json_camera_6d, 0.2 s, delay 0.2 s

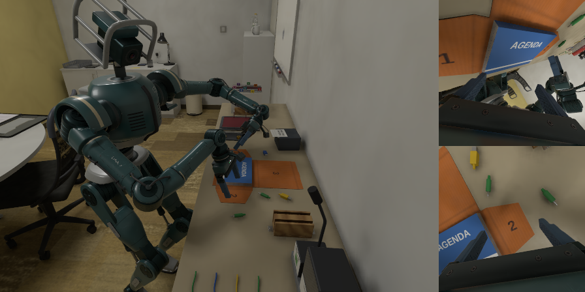R 50 149 985, 31 86 41, -35 51 -79, 110. L 92 -4 1203, -58 77 -25, 16 -19 -97, 104. Base. Camera 1435, -2 -88 -47
{"right": {"position": [0.050, 0.149, 0.985], "rotation": [0.882, -0.104, -0.460, -0.351, 0.505, -0.788], "gripper": 0.110}, "left": {"position": [0.092, -0.004, 1.203], "rotation": [0.795, 0.607, 0.017, 0.164, -0.188, -0.968], "gripper": 0.104}, "base": [0.000, 0.000, 0.000]}

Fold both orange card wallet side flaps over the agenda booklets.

{"right": {"position": [0.050, 0.145, 0.976], "rotation": [0.783, 0.128, -0.609, -0.583, 0.493, -0.646], "gripper": 0.110}, "left": {"position": [0.093, -0.010, 1.209], "rotation": [0.800, 0.521, 0.296, 0.388, -0.074, -0.919], "gripper": 0.108}, "base": [0.000, 0.000, 0.000]}
